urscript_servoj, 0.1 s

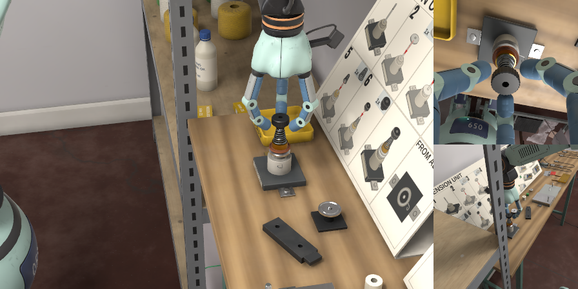R joints 6 11 97 1 61 100, 457 -43 109, 0 0 -100, -28 -96 0, 33, tips 0 -24 146, 21 12 147, -21 12 147. Torso joints 157. Camera 222 -965 703, 12 82 -56, 99 -16 -3
servoj([0.0979, 0.1899, 1.6935, 0.0259, 1.0607, 1.7464])
rq_move(196)
set_thumb([0.000, -0.024, 0.146])
set_index([0.021, 0.012, 0.147])
set_middle([-0.021, 0.012, 0.147])
set_torso([0.157])

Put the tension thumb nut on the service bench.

servoj([0.0972, 0.1893, 1.6944, 0.0247, 1.0590, 2.2137])
rq_move(197)
set_middle([-0.021, 0.012, 0.146])
